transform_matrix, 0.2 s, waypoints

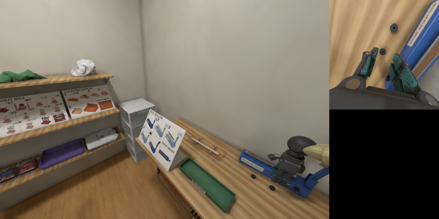R 766 -305 95, 0 0 -100, 98 -19 0, 41. Camera 130 44 688, 78 45 -43, 50 -87 0
matrix: 0.189 0.982 0.001 0.766 0.982 -0.189 0.003 -0.305 0.003 0.000 -1.000 0.095; gripper: 0.041

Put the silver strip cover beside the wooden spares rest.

matrix: 0.236 0.972 -0.003 0.791 0.972 -0.236 -0.003 -0.300 -0.003 -0.002 -1.000 0.131; gripper: 0.043
